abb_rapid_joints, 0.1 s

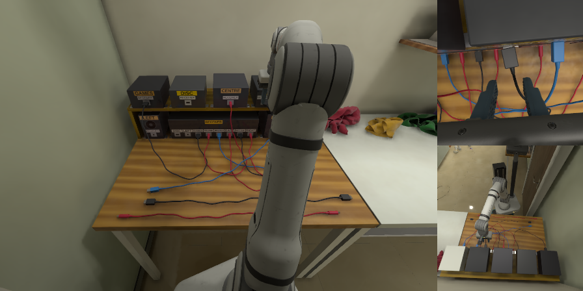R joints 33 19 80 3 70 -13, 551 -309 1020, 20 -7 -98, -35 -94 0, 34. Torso joints 319. Base. Head -21 41. Camera 2 120 1359, 70 -27 -66, -36 -93 0
MoveAbsJ [33.1,18.5,80.1,2.7,69.6,-13.3], vmax, fine, tool0;
g_MoveTo 33.9;
Set_torso [319.0];
Set_base [0.0,0.0,0.0];
Set_head [-21.2,41.0];

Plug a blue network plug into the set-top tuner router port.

MoveAbsJ [33.2,18.1,82.1,3.9,63.5,-13.9], vmax, fine, tool0;
